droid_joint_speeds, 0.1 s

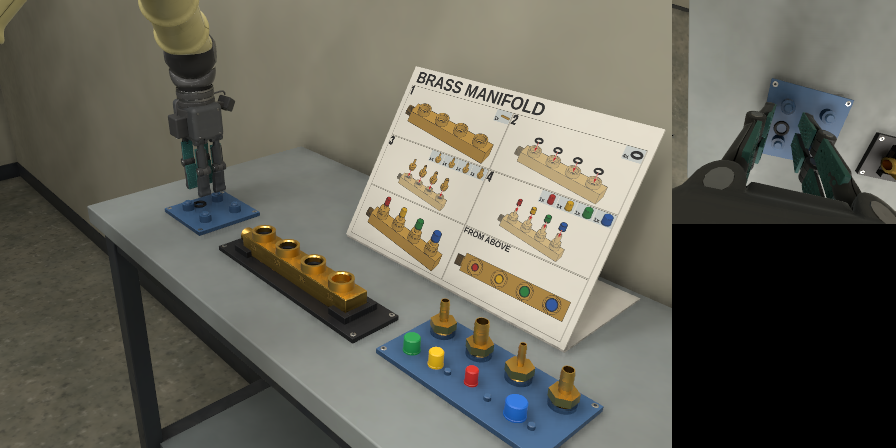R joints 138 10 36 103 -40 -51 55, 715 -1 54, 2 0 -100, -7 -100 0, 33. Torso joints 527. Camera 125 -1006 537, 60 66 -45, 74 -67 0

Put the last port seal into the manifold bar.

[-0.04, -0.01, -0.02, 0.01, -0.03, 0.05, -0.03, 0.71, -0.001]
